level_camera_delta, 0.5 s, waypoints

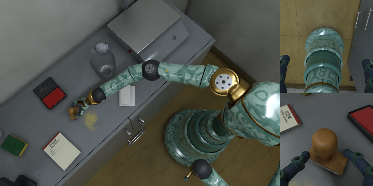R -304 964 220, -77 57 -28, -34 0 94, 39, tips 0 -25 96, 0 25 97. L 231 989 -32, 0 100 0, -69 0 72, 83, tips 0 50 96, 0 -49 97. Camera 1015, 0 95 30, 100 0 0

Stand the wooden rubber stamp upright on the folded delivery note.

R492511498500500500501t500500501i500500500 L500500500500500500500
